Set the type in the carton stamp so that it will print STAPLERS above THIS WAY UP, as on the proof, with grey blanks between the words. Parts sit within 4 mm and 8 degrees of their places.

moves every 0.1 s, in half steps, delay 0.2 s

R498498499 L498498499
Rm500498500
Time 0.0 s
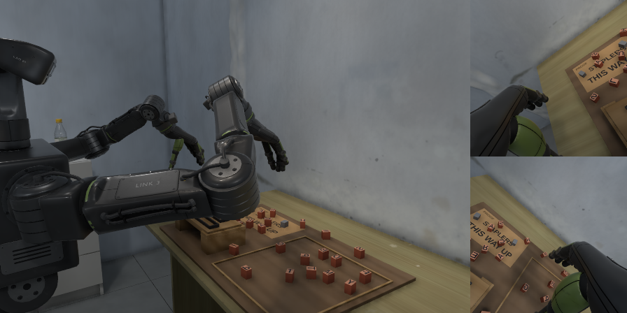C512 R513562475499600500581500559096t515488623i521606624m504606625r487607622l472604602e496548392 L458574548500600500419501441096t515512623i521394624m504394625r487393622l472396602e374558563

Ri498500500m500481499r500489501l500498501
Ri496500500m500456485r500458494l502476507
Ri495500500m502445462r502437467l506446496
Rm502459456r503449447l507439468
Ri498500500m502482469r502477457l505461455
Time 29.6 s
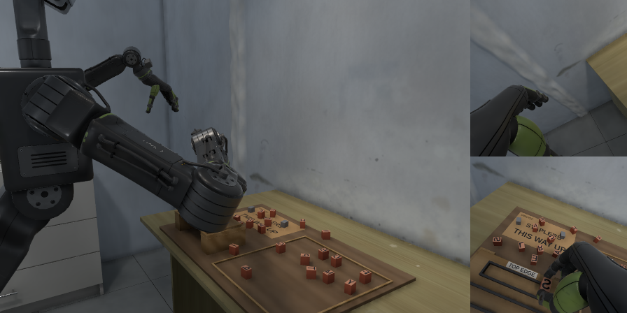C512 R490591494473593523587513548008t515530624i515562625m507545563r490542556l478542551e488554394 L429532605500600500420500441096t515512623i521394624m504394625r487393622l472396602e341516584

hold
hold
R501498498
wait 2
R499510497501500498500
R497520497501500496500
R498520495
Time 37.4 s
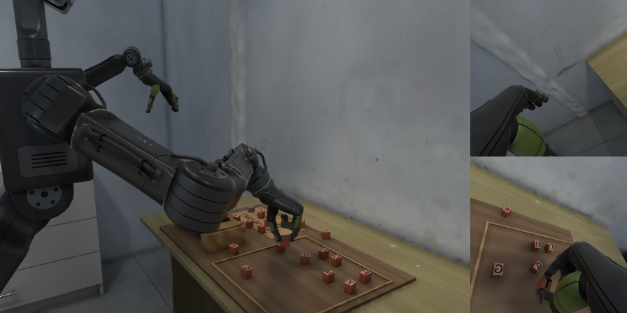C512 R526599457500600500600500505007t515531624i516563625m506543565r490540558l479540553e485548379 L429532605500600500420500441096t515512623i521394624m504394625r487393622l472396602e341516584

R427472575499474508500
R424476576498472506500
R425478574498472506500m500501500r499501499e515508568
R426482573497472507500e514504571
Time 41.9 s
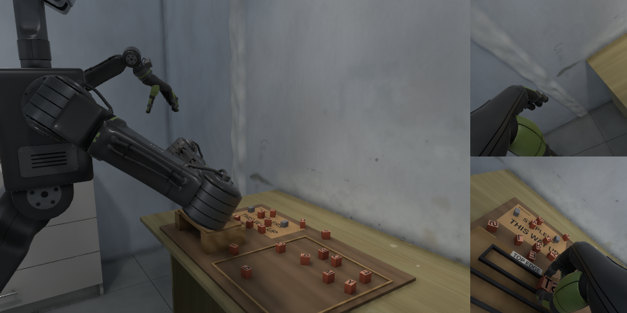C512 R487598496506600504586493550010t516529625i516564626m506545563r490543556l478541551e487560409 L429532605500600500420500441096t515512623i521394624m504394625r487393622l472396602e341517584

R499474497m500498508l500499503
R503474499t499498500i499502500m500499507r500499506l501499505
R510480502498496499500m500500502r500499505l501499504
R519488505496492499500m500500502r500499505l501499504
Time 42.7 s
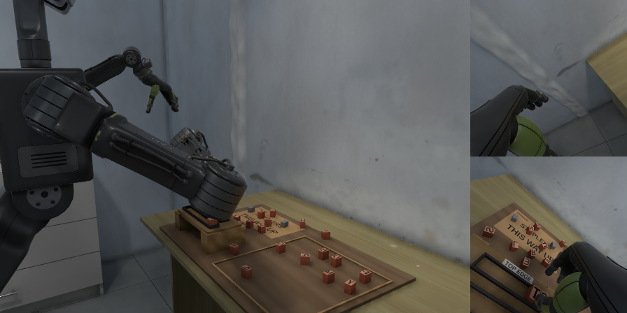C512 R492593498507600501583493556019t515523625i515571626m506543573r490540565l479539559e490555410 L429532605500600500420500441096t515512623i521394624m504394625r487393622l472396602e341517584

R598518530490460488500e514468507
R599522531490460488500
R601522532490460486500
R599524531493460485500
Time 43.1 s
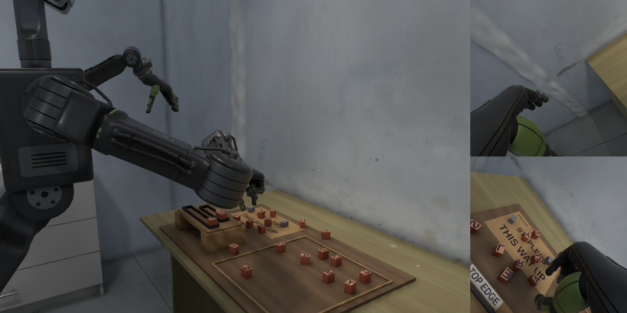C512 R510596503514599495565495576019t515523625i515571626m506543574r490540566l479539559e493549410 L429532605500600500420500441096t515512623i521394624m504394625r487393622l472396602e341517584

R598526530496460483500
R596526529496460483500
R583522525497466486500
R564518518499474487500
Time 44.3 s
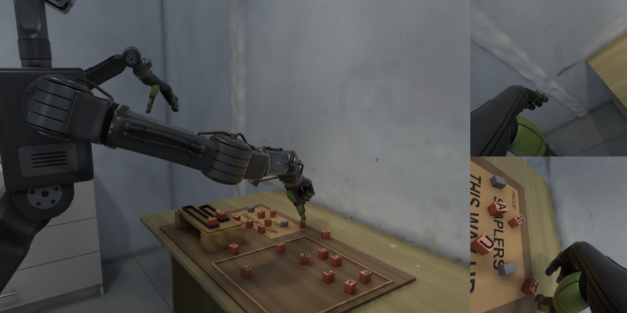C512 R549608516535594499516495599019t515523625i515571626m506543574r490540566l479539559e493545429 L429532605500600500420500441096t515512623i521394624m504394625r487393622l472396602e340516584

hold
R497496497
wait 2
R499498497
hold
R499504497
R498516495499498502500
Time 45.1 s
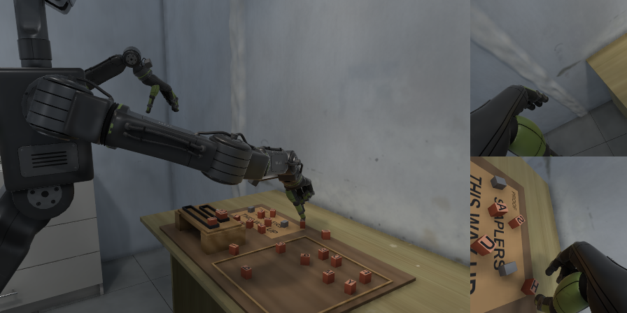C512 R549608516535594499516495599019t515523625i515571626m506543574r490540566l479539559e494545429 L429532605500600500420500441096t515512623i521394624m504394625r487393622l472396602e340516584

R498524495
R500524496
R500520496t500506500i500493500
R500512496
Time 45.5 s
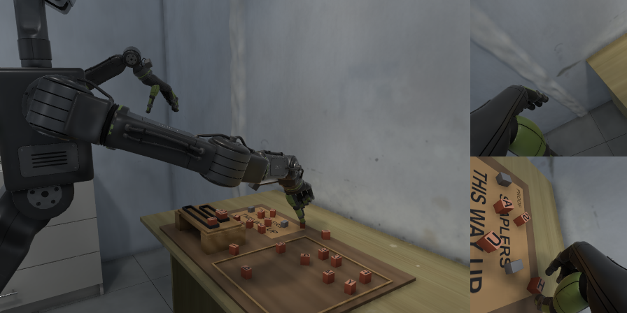C512 R549612515534594499515496599019t515523625i515571626m506543574r490540566l479539559e493546430 L429532605500600500420500441096t515512623i521394624m504394625r487393622l472396602e340516584

R499504497t500506500i500493500
Rt500505500i501493500
Rt500505500i501493500
Rt500502499i500496499
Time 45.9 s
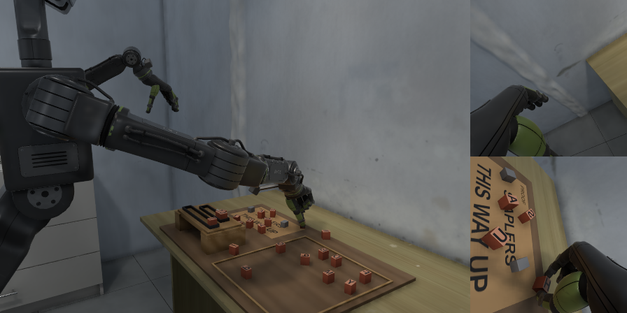C512 R549615515534594499515496599009t515529625i515564626m507543574r490540566l479539559e492548431 L429532605500600500420500441096t515512623i521394624m504394625r487393622l472396602e340516584

Rt501506498i501492497m500500498r500500499l500500499
Rt501511497i502489496m500500497r500500497l501500497
Rm500500497
R498494499t501512497m500500497r500500497l501501497
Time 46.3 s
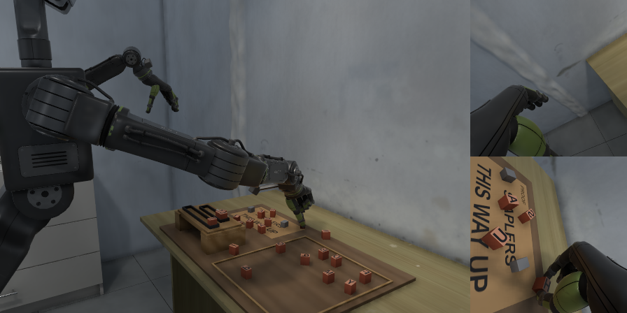C512 R549615515534594499515496599009t515529625i515561626m507543573r490540565l479539559e492548431 L429532605500600500420500441096t515512623i521394624m504394625r487393622l472396602e340516584

R498488499i501490497m500500497r500500497l501500498
R499482497m500500497l500500498
R500476496m500500497r500500497l500500498e508484495
R496472494500496500500
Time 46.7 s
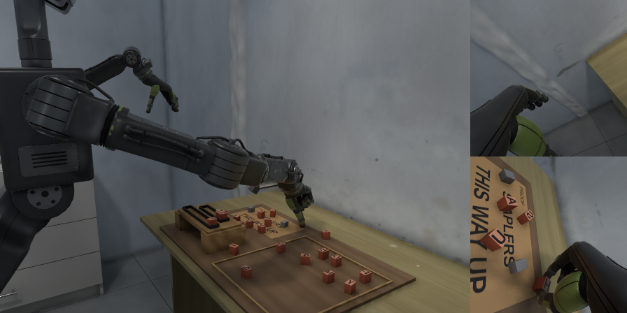C512 R549614515534594499515496599008t515529625i516561626m507543570r490540561l479539555e492547431 L429532605500600500420500441096t515512623i521394624m504394625r487393622l472396602e340516584

R488472491500490500500m500500497r500501497l500501498
R473470486498478499500
R459468478496464500500m500500497l500501498
R443468470496450500500
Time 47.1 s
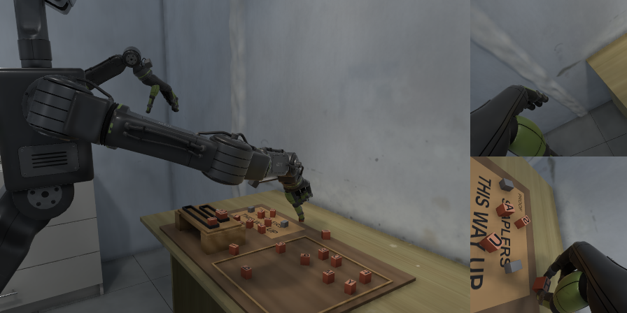C512 R547608514535594500510496599008t515529625i515561626m507544566r490541558l479540553e494544427 L429532605500600500420500441096t515512623i521394624m504394625r487393622l472396602e340517584

R428468464496434500500m500501498r500501499l500501499
R419470459494424498500
R415468460494420498500
R415470460493420497500m500501499r499501499l500501500e503490475
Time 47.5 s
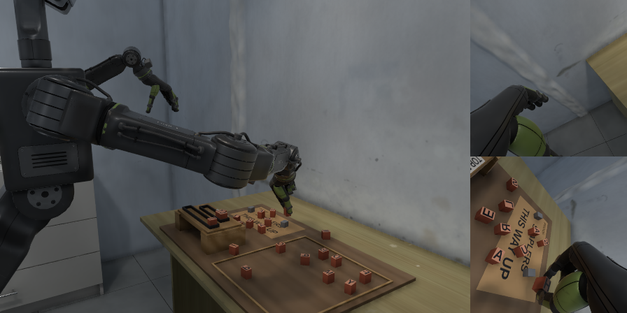C512 R532600508532594513461500592008t515529625i515561626m507544563r490542557l478541551e496543414 L429532605500600500420500441096t515512623i521394624m504394625r487393622l472396602e340517584

R415472460493420497500e504486484
R417474458495420496500e504488491
R417474460497422497500
R417478460495422496500
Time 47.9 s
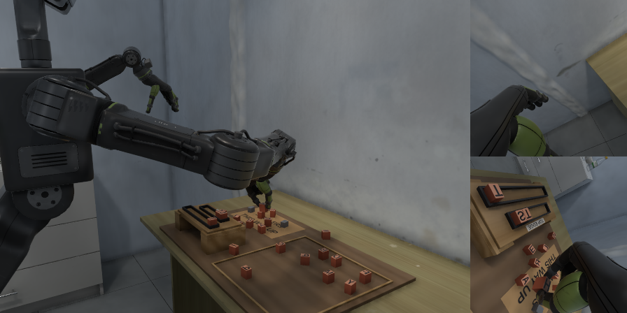C512 R513594500523594526416505554009t515529625i515561626m507545563r490543556l478542551e496540409 L429532605500600500420500441096t515512623i521394624m504394625r487393622l472396602e341517584

R417484458496420494500
R417488460498420495500
R419494461498420495500e502492511
R425498466500428496500e503492514
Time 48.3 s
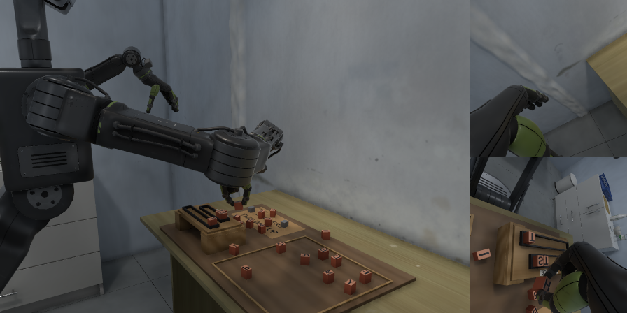C512 R497591493511594534401510505009t515529625i515561626m507545563r490543556l478542551e497540408 L429532605500600500420500441096t515512623i521394624m504394625r487393622l472396602e341517584

R438500471500440496500
R455504477499456497500
R471504485501472498500
R482502491500484500500
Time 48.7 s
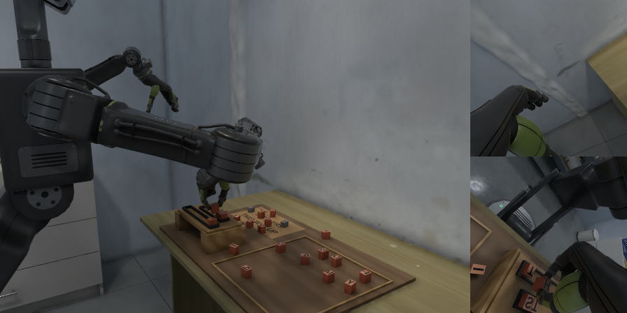C512 R481590486496593535412513455009t515529625i515561626m507545563r490543556l478542551e497539410 L429532605500600500420500441096t515512623i521394624m504394625r487393622l472396602e341517584

hold
hold
hold
hold
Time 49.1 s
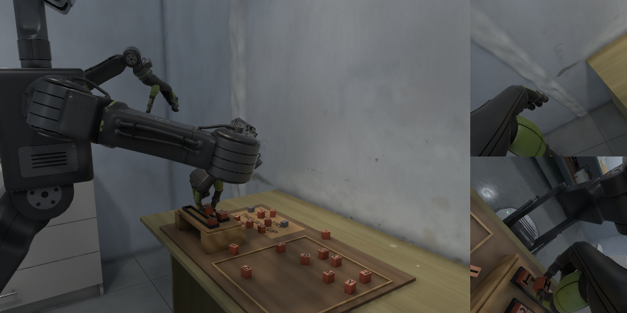C512 R479591485493593535415513448009t515529625i515561626m507545563r490543556l478542551e497539411 L429532605500600500420500441096t515512623i521394624m504394625r487393622l472396602e341517584

hold
R501500498
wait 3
R499512497501500498500
R499524497
R499524497501500498500
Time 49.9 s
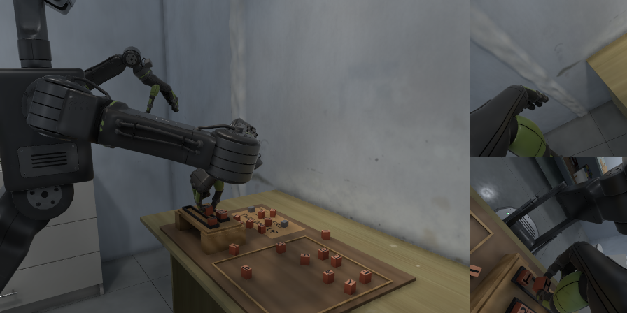C512 R479591485493593535415513449009t515529625i515561626m507545563r490543556l478542551e497540411 L429532605500600500420500441096t515512623i521394624m504394625r487393622l472396602e341517584

R501518496
R500512496
hold
R497500497499500502500
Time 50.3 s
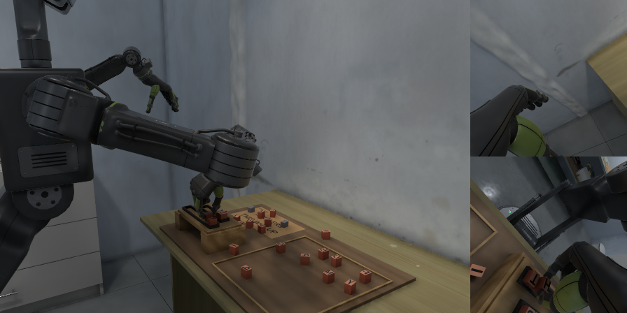C512 R479596485494593535416514448009t515529625i515561626m507545563r490543556l478542551e496542411 L429532605500600500420500441096t515512623i521394624m504394625r487393622l472396602e341517584

R497500497499500504500
R501502496495500509500
R505504498493500514500
R507506498489500517500
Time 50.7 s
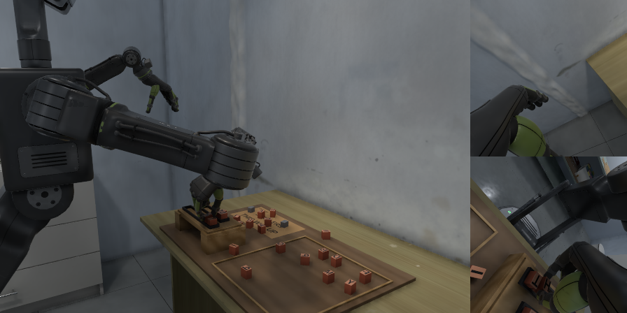C512 R479597485493594535415513448009t515529625i515561626m507545563r490543556l478542551e496542411 L429532605500600500420500441096t515512623i521394624m504394625r487393622l472396602e341517584

R509504499489500517500
R507502498494500511500
hold
Rt502512497r500501500
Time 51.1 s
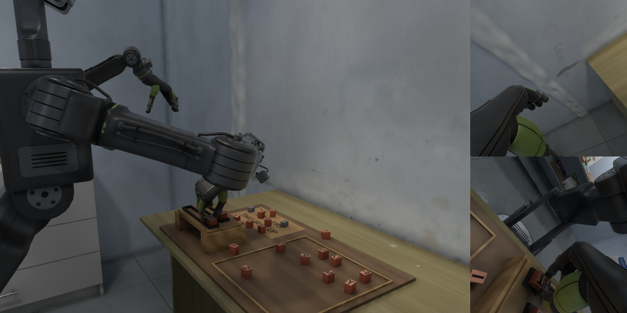C512 R480598485480594527415497448009t515530624i515561626m507545563r490543556l478542551e495544416 L429532605500600500420500441096t515512623i521394624m504394625r487393622l472396602e341517584

hold
hold
hold
R499500497t501506499i501495499
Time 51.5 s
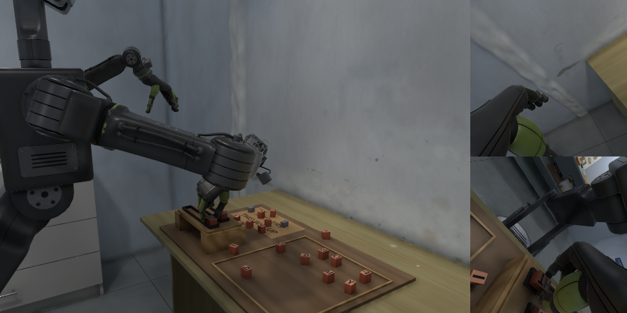C512 R480598485480594527415497448009t515530624i515561626m507545563r490543556l478542551e495544416 L429532605500600500420500441096t515512623i521394624m504394625r487393622l472396602e341517584

R499502497t499500500i500499500
R499500497t500498500i500502500
R499496497t500496500i499504500
R499488497t501494499i500508499m500500502r500499502l500499501
R499482497m500498506r500498506l501498505
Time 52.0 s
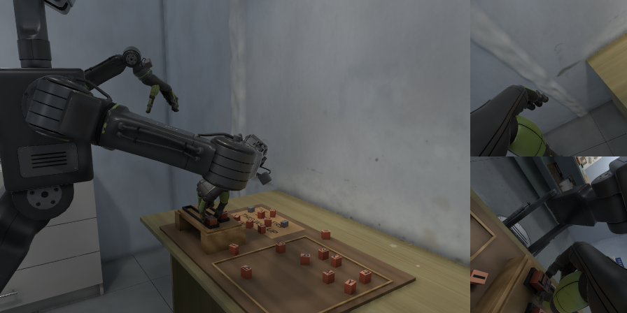C512 R480598485480594527415497448012t515528625i515563626m507545563r490543556l478542551e495544416 L429532605500600500420500441096t515512623i521394624m504394625r487393622l472396602e341517584

R499478497t500499500i500503500m500499504r500499504l500499503e504486500
R501478498m499500506r500497504l501498505e506484502
R507482494498498499500m499500506r500498504l501499504
R511488489496492499500r500499505
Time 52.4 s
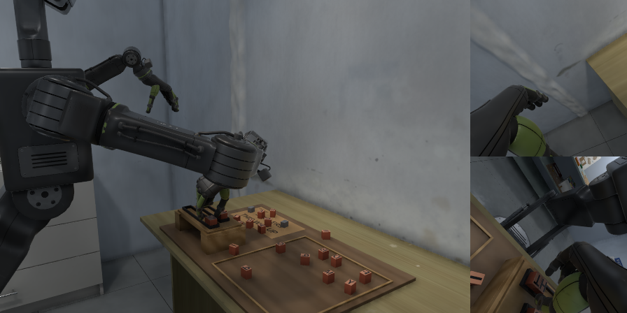C512 R480595485480594527415497448019t515523624i515570625m507544567r490542561l478540555e496542416 L429532605500600500420500441096t515512623i521394624m504394625r487393622l472396602e341517584

R522496482494486498500m500499503
R533506476493480495500m500500502l500500501
R544514467490472492500e503484520
R553522462488468491500e505472526
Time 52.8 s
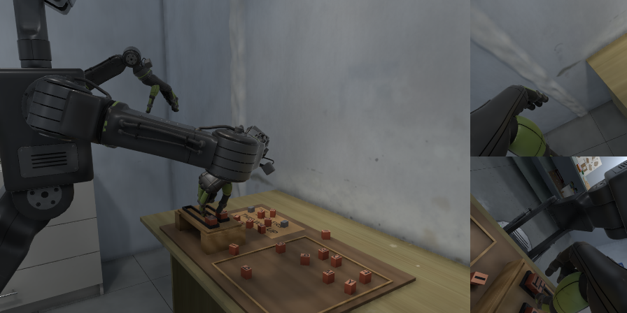C512 R484594482480595523419496442017t515524625i515570626m506543573r490540566l479539559e497540418 L429532605500600500420500441096t515512623i521394624m504394625r487393622l472396602e341517584

R548530464490472492500e502482522
R538534472492476493500
R525536479494484493500
R516536487496490494500
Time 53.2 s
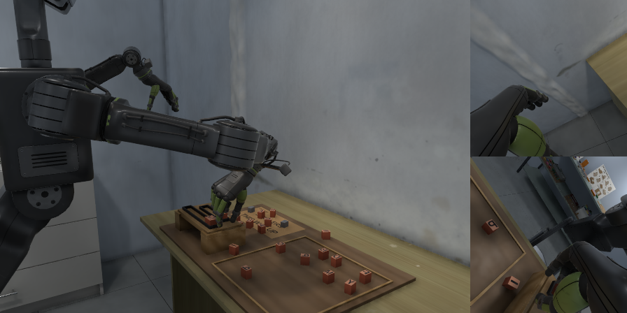C512 R494599474481598511433495426017t515524625i515570626m506543574r490540566l478539559e497536422 L429532605500600500420500441096t515512623i521394624m504394625r487393622l472396602e340516584

R507530494
R501522498
R499512497
R499504497
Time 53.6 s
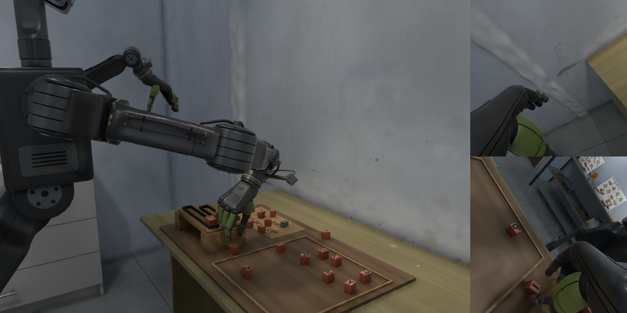C512 R497607472483598507438495422017t515524625i515570626m506543574r490540566l478539559e496539424 L429532605500600500420500441096t515512623i521394624m504394625r487393622l472396602e340516584

hold
hold
R497504497500498500500
R494512498
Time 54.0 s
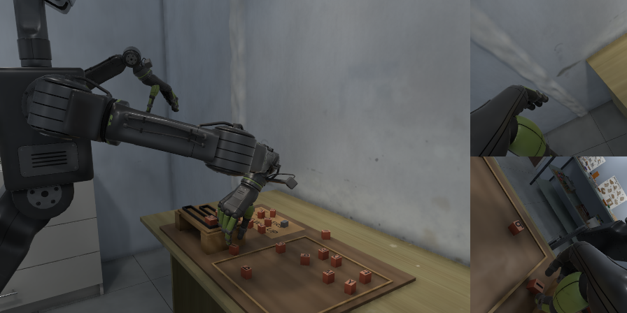C512 R497608472483598507438495422017t515524625i515570626m506543574r490540566l478539559e496540424 L429532605500600500420500441096t515512623i521394624m504394625r487393622l472396602e340516584

R494522498500498500500
R496524499t500505500i500494500
R499518497
R501510498t500505500i500493500
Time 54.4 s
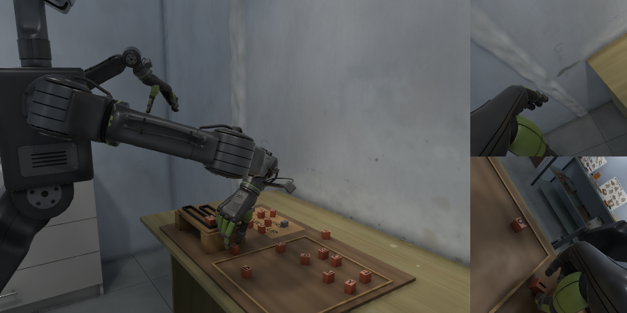C512 R496612472483598507439495421017t515524625i515570626m506543574r490540566l478539559e495541425 L429532605500600500420500440096t515512623i521394624m504394625r487393622l472396602e340516584

Rt500505500i501493500
R499500497t500504500i501493500
Rt500505500i501493500
Rt500502499i500496499
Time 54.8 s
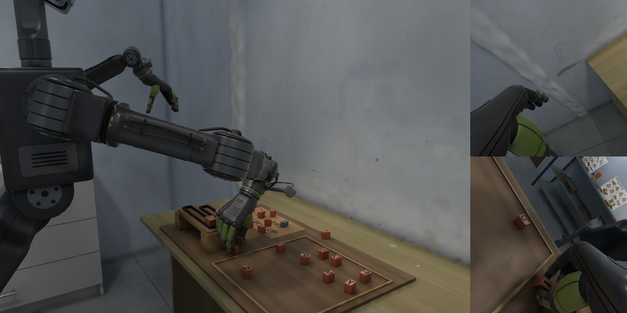C512 R496614472483598507439495421006t515531625i516560626m506544574r490540566l478539559e495543426 L429532605500600500420500441096t515512623i521394624m504394625r487393622l472396602e340516584

Rt501506498i501493497m500500499r500500499
Rt501511496i502489495m500500497r500500497l501500497
R501496498
R499484497t501511497m500500497r500500497
